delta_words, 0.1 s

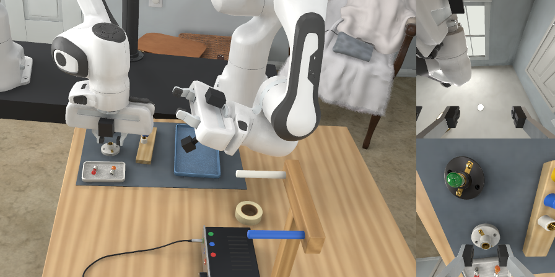R -157 748 988, 0 100 0, 100 0 -5, 32. L 3 582 916, -92 -38 -12, 13 0 -99, 70. Camera 784, 6 59 81, 99 -11 0

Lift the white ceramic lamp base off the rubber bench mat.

R down 10 tipaway 0 L right 0
